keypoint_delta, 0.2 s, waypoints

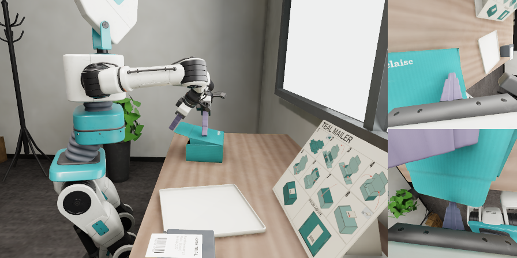R -100 335 1297, -48 77 41, -31 28 -91, 0. L 54 353 1250, -5 82 -57, -7 -58 -81, 0. Base. Camera 1249, 0 26 97, 100 -1 0

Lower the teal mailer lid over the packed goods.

R501500503498500500498500500 L500500503500500500500500500 B499500492
